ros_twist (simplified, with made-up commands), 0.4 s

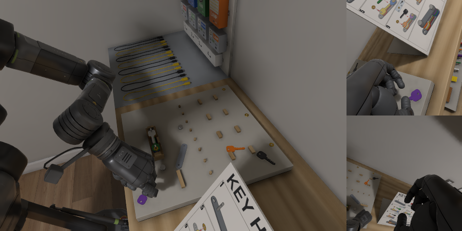R 299 45 562, 0 0 -100, 100 0 0, 11, tips 18 29 106, 17 65 108, 6 44 74, -10 40 66, -21 39 60. L 338 25 58, -1 0 -100, -90 43 1, 7, tips 17 -31 106, 18 -63 108, 7 -43 74, -10 -41 66, -21 -39 59. Base. Camera 472 -204 533, -8 71 -70, 99 -1 -12

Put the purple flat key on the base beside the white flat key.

right_twist: {linear: {x: -0.001, y: 0.001, z: 0.000}, angular: {x: 0.00, y: 0.00, z: 0.00}}
right_gripper: {position: 0.011}
right_thumb: {thumb_x: 0.000, thumb_y: 0.000, thumb_z: 0.000}
right_index: {index_x: 0.000, index_y: 0.000, index_z: 0.000}
right_middle: {middle_x: 0.000, middle_y: 0.000, middle_z: 0.000}
right_ring: {ring_x: 0.000, ring_y: 0.000, ring_z: 0.000}
right_little: {little_x: 0.000, little_y: 0.000, little_z: 0.000}
left_twist: {linear: {x: -0.002, y: -0.007, z: -0.017}, angular: {x: 0.00, y: 0.00, z: 0.00}}
left_gripper: {position: 0.007}
left_thumb: {thumb_x: 0.000, thumb_y: 0.000, thumb_z: 0.000}
left_index: {index_x: 0.000, index_y: 0.000, index_z: 0.000}
left_middle: {middle_x: 0.000, middle_y: 0.000, middle_z: 0.000}
left_ring: {ring_x: 0.000, ring_y: 0.000, ring_z: 0.000}
left_little: {little_x: 0.000, little_y: 0.000, little_z: 0.000}
cmd_vel: {linear: {x: 0.000, y: 0.000}, angular: {z: 0.000}}
